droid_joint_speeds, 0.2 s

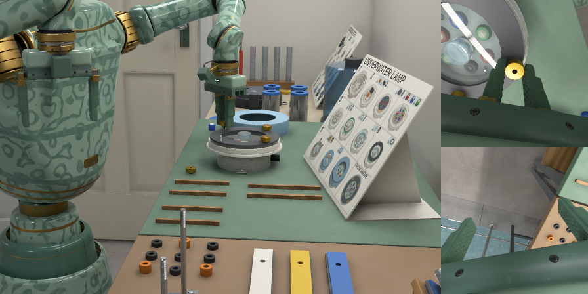R joints 125 83 -84 127 -127 144 -147, 358 -371 1037, -1 0 -100, 67 75 -1, 110. L joints 129 42 -118 120 126 -85 159, 444 179 914, 0 0 -100, -89 46 0, 23. Torso joints 232. Base. Camera 1089 -1316 1319, -39 88 -28, 91 40 0

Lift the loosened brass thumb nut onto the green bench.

[0.00, 0.00, 0.00, 0.00, 0.00, 0.00, 0.00, 0.00, 0.00, 0.00, 0.00, 0.00, 0.00, 0.00, 0.00, 0.89, 0.000, 0.000, 0.000, 0.00]
